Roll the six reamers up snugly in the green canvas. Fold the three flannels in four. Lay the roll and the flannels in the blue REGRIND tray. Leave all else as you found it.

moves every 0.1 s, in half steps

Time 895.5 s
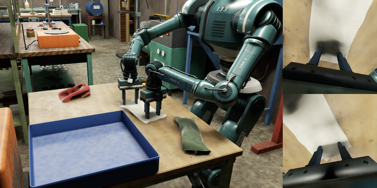C522 R487632539500600500404500473049e502564611 L516633505500600500580500561050e577590466

R492504506502472499500 L526504534500470500500
R494504505502472499500 L525502537500472500500
R496504504500472500500 L525502537500472500500
R497502504500470500500 L527504536500472500500
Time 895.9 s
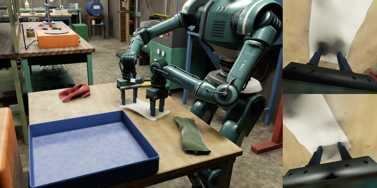C522 R486632540500600500410500456049e501563612 L520633511500600500567500574050e580594471

R501502502499470498500 L529504535500472500500
R504504498499472498500 L529502535500472500500
R505504497500472500500 L530502534500472500500
R509502496500472500500 L530502534500472500500
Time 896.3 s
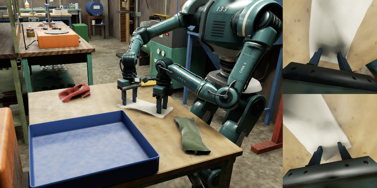C522 R487632540499600500423499437049e501562612 L527633520500600500548500587050e584598476

R513502494502472499500 L530502532500472500500
R513504491501472497500 L528504533500472500500
R513504491499470498500 L527504536500472500500
R513502491500470500500 L526502534500470500500
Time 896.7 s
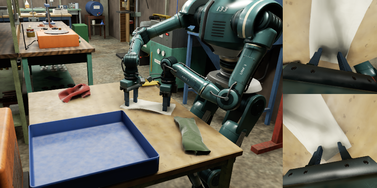C522 R489632538500600500437500422049e501562611 L533633527499600500529500596050e587601482

R516502492500472500500 L526502534500472500500
R519504488499472498500 L525502532500472500500
R518502487499472498500 L525502532499472498500
R520502486502470499500 L522502531499472498500
